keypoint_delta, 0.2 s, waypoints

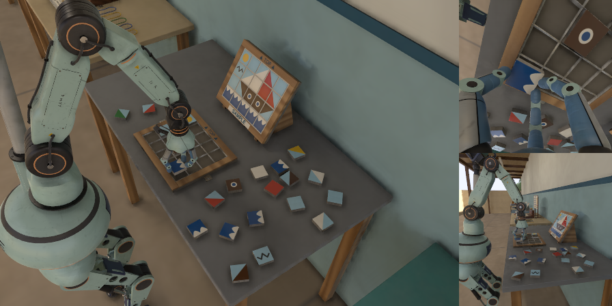R -149 1015 876, 0 100 -2, 84 1 54, 37, tips 0 -53 147, 12 7 147, -12 7 147. Base. Camera 1074, 1 74 67, 100 -1 0

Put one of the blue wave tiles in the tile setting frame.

R501504499513500508487500492t500508500i497496498m503494498 B499500500
